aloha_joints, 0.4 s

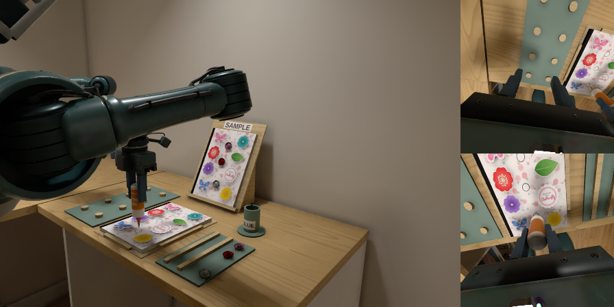R joints 101 19 -103 115 -85 77 -85, 345 -18 110, 1 0 -100, -1 -100 0, 30. L joints 102 55 -95 112 -82 91 -124, 420 230 170, 0 -1 -100, -2 -100 1, 57. Torso joints 360. Base. Camera -149 -717 419, 76 61 -23, 63 -78 2
[1.777, 0.964, -1.661, 1.959, -1.428, 1.593, -2.165, 0.52, 1.762, 0.335, -1.795, 2.008, -1.480, 1.348, -1.491, 0.28, 0.360, 0.000, 0.000, 0.000]

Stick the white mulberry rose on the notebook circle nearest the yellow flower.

[1.777, 0.964, -1.660, 1.959, -1.428, 1.593, -2.156, 0.52, 1.743, 0.323, -1.810, 2.002, -1.505, 1.335, -1.482, 0.23, 0.360, 0.000, 0.000, 0.000]
